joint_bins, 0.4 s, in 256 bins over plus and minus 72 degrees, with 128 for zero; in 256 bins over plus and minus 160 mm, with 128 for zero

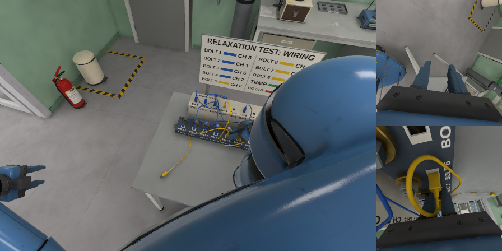R joints 67 10 74 38 -96 -106, 348 -503 912, 50 40 -77, -62 78 0, 15. L joints 17 14 112 26 -106 -135, 555 267 1124, 40 -32 -86, 67 -54 51, 40. Torso joints 838. Base. Head -36 57. Camera 85 -38 1751, 44 -32 -84, -58 -81 0

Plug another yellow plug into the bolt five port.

128 127 133 128 125 130 0 129 128 128 128 128 128 108 128 128 128 128 128 128
